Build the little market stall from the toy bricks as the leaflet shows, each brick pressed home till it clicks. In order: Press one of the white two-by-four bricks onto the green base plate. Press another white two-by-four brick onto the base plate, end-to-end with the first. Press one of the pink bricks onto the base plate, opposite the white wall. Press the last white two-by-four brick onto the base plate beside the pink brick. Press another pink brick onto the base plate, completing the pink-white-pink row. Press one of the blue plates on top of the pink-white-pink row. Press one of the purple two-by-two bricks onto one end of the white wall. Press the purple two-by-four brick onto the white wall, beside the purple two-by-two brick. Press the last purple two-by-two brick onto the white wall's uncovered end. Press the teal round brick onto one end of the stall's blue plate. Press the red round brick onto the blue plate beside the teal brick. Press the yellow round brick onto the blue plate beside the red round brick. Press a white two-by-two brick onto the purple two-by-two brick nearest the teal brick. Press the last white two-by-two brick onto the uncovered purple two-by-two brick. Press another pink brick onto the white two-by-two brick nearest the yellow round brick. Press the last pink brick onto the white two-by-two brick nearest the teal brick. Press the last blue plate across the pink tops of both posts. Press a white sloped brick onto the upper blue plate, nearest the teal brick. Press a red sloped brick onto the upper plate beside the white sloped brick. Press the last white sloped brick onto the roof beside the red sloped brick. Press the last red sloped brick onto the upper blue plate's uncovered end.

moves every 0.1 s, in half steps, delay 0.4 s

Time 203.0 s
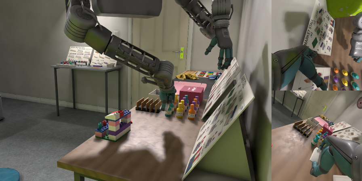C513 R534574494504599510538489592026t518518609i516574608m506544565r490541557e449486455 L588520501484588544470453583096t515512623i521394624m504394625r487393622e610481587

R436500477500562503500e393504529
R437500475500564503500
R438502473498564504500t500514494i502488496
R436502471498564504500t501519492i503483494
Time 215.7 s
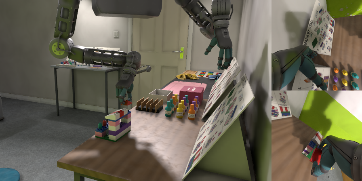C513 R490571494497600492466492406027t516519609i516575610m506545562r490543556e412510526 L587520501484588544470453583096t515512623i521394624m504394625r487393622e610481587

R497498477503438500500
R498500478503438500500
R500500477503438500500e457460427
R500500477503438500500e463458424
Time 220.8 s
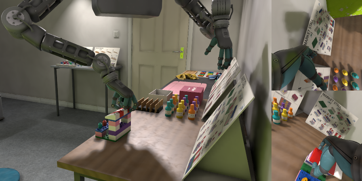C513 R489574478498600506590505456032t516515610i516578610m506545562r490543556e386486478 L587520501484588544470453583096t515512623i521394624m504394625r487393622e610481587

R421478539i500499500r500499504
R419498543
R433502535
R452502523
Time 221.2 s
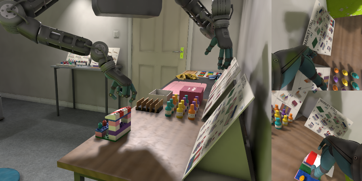C513 R487563479498600506590504456040t515510615i515586617m506544570r490542561e380479477 L587520501484588544470453583096t515512623i521394624m504394625r487393622e610481587

R461502518
R471500515
R480500510
R489500506
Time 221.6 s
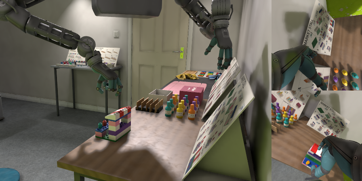C513 R471558487498600506590504456040t515509616i515585616m506543574r490540566e369467482 L587520501484588544470453583096t515512623i521394624m504394625r487393622e610481587

hold
hold
hold
hold
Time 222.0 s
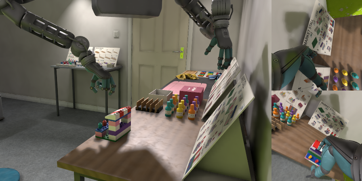C513 R464558490498600506590505456040t515509616i515585616m506543574r490540566e366462484 L587520501484588544470453583096t515512623i521394624m504394625r487393622e610481587

hold
hold
hold
hold
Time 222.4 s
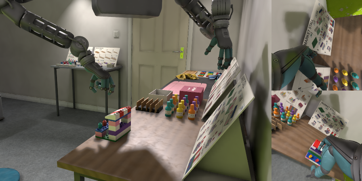C513 R464558490498600506590505456040t515509616i515585616m506543574r490540566e366462484 L587520501484588544470453583096t515512623i521394624m504394625r487393622e610481587

hold
hold
hold
hold
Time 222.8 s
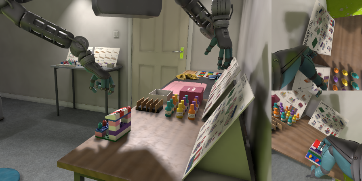C513 R464558490498600506590505456040t515509616i515585616m506543574r490540566e366462484 L587520501484588544470453583096t515512623i521394624m504394625r487393622e610481587

done
